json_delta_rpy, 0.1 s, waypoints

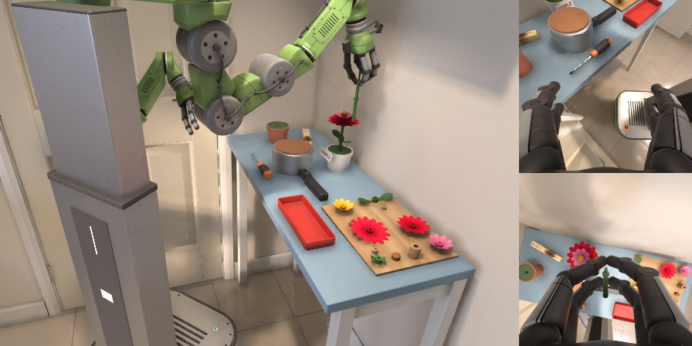R 517 -451 346, 29 -16 -94, -48 -88 1, 0, tips 18 -4 146, 18 9 146, -18 11 147, -18 -11 147. L 365 37 149, -1 -69 -73, -100 0 2, 126, tips 18 74 147, 18 -74 147, -18 -74 147, -18 74 147. Base. Camera -639 -762 644, 76 44 -48, 51 -86 2

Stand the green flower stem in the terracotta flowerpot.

{"right": {"position": {"x": 16.4, "y": 24.0, "z": 10.5}, "rotation": {"roll": 0.2, "pitch": -0.2, "yaw": -1.5}, "thumb": {"thumb_x": 0.0, "thumb_y": 2.3, "thumb_z": -1.0}, "index": {"index_x": 0.0, "index_y": -4.7, "index_z": -1.7}, "middle": {"middle_x": 0.0, "middle_y": -6.9, "middle_z": -2.5}, "ring": {"ring_x": 0.0, "ring_y": 7.0, "ring_z": -2.5}}, "left": {"position": {"x": -0.2, "y": -0.1, "z": 0.0}, "rotation": {"roll": 0.2, "pitch": 0.3, "yaw": 0.5}}, "base": {"forward": 0.1, "left": 0.0, "turn_left": 0.0}}
